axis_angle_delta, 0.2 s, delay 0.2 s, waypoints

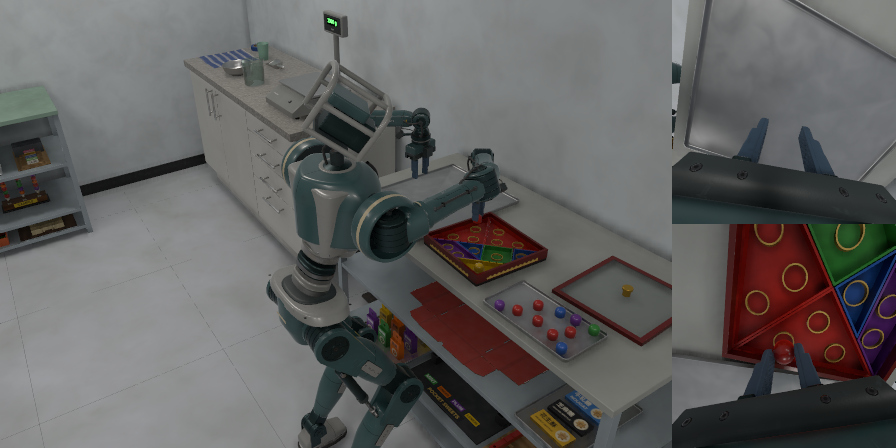R 557 5 76, 0 -1 -100, -91 -41 0, 28. L 519 281 131, 1 0 -100, 98 20 1, 43. Base. Camera -672 -1299 1118, 40 76 -52, 87 -49 -5

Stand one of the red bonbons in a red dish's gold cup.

right position: 0.2 0.1 -0.1; rotation: 0.75 -0.62 -0.23 0.5; gripper: 2.5
left position: 0.0 0.0 0.1; rotation: 0.04 0.13 -0.99 0.6
base: 0.0 0.0 0.0
